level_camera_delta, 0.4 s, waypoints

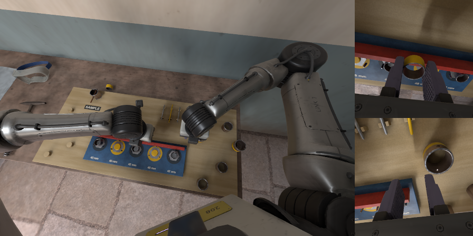R 60 490 116, 0 100 0, 99 -1 -16, 35. L -132 479 107, -1 100 1, 99 1 -15, 31. Base. Head -19 69. Camera 587, 0 93 36, 100 0 0

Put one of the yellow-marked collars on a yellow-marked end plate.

R500499500 L532528444499500500469 B500500500
